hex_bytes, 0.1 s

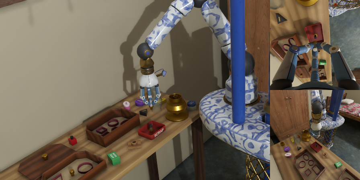R -33 814 1544, -2 100 0, 8 0 -100, 7, tips 0 -12 146, 10 6 146, -10 5 146. Base. Camera 978, -6 43 90, 99 13 0

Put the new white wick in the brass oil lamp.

90B71A7DE800800800FFF800800800800800800800800800800800800
